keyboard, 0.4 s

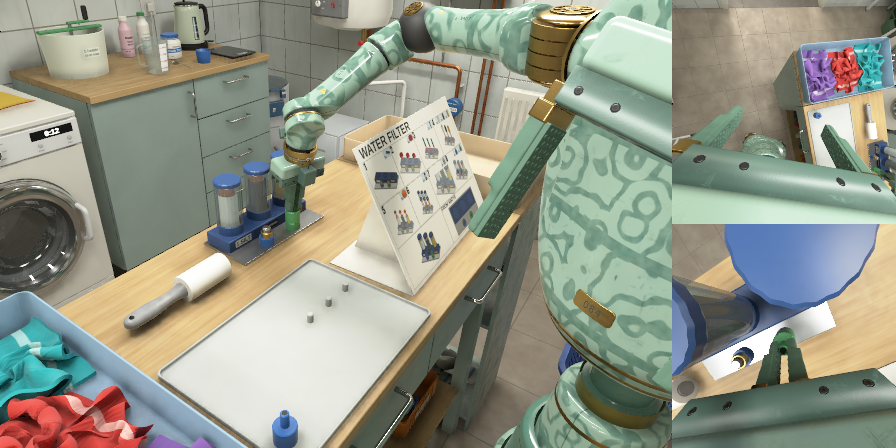R -80 527 977, -13 98 15, 77 0 64, 11. L 130 155 210, -41 91 -10, -52 -13 85, 110. Base. Camera 598, 1 51 86, 100 -3 0

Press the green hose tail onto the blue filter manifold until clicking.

R> f9 w1 x10
